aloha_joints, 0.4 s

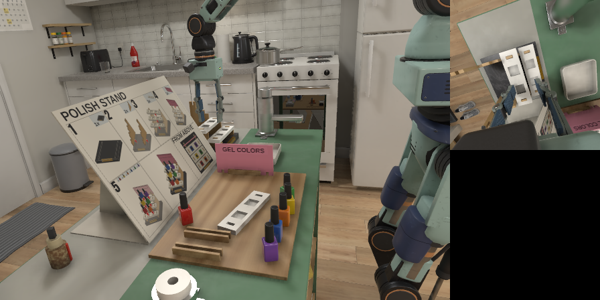R joints -4 58 -15 72 17 53 78, 644 -49 115, 0 0 -100, -100 4 0, 53. Torso joints 442. Base. Camera 271 905 376, 31 -88 -35, -95 -30 -8
[-0.073, 1.010, -0.269, 1.250, 0.294, 0.916, 1.358, 0.38, 0.442, 0.000, 0.000, 0.000]

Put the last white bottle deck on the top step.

[-0.251, 0.839, -0.292, 1.538, 0.303, 0.806, 1.502, 0.38, 0.442, 0.000, 0.000, 0.000]
